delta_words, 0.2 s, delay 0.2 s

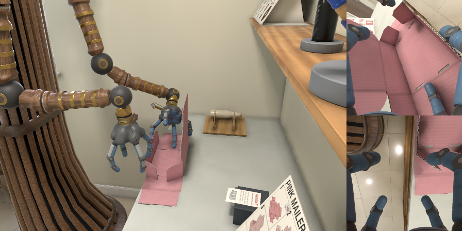R -175 622 963, 7 100 4, 59 -1 -81, 122, tips 0 -72 178, 69 0 178, 0 70 179, -70 0 179. L -26 639 1214, -4 41 -91, -98 18 12, 172, tips 0 96 179, 94 0 179, -1 -95 179, -83 0 180. Base. Camera 1490, -1 40 92, 100 2 0

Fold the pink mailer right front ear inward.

R left 2 down 9 near 48 tipaway 3 cw 6 tipright 5 close 6t500503500i497500500m500496500r504500500 L left 1 down 9 away 1 tipleft 1 close 16t500498500i500500500m500504500r444502478 B500500500
